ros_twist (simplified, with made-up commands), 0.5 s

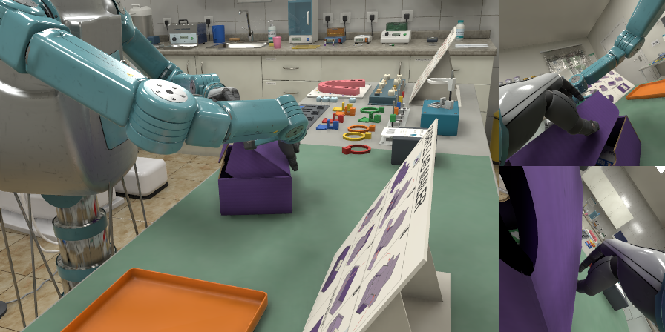R 526 19 917, 18 33 -93, 2 94 34, 11, tips 14 29 124, 15 65 126, 6 44 74. L 384 -3 1008, 19 -71 -68, -50 53 -68, 35, tips 17 -12 125, 15 -81 125, 6 -43 74. Base. Camera 469 -1057 1300, -4 94 -34, 100 3 -5

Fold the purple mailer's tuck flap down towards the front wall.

right_twist: {linear: {x: 0.000, y: 0.000, z: 0.000}, angular: {x: 0.00, y: 0.00, z: 0.00}}
right_gripper: {position: 0.010}
right_thumb: {thumb_x: 0.000, thumb_y: 0.000, thumb_z: 0.000}
right_index: {index_x: 0.000, index_y: 0.000, index_z: 0.000}
right_middle: {middle_x: 0.000, middle_y: 0.000, middle_z: 0.000}
left_twist: {linear: {x: 0.007, y: -0.005, z: -0.057}, angular: {x: 0.19, y: 0.13, z: -0.03}}
left_gripper: {position: 0.034}
left_thumb: {thumb_x: -0.003, thumb_y: -0.002, thumb_z: -0.002}
left_index: {index_x: 0.000, index_y: 0.000, index_z: 0.000}
left_middle: {middle_x: 0.000, middle_y: -0.002, middle_z: 0.002}
cmd_vel: {linear: {x: 0.000, y: 0.000}, angular: {z: 0.000}}
